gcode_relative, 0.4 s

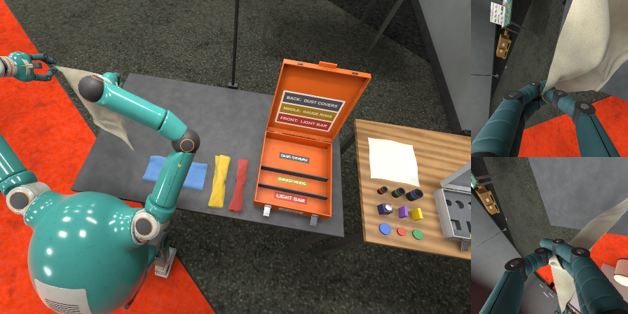R 516 -11 436, 68 26 -68, -73 24 -64, 0, tips 0 2 143, 12 -6 143, -12 6 148. L 520 216 465, 74 -14 -65, -67 -17 -72, 0, tips 0 2 145, 12 -4 147, -12 -3 146. Base. Camera -51 -524 1124, 46 4 -89, 18 -98 5

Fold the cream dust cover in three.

T1 G91 G1 X4.7 Y0.3 Z-20.5 A8.3 B4.4 C2.6 S0.0
T2 G91 G1 X6.5 Y-11.4 Z15.0 A0.0 B0.2 C-0.6 S0.6
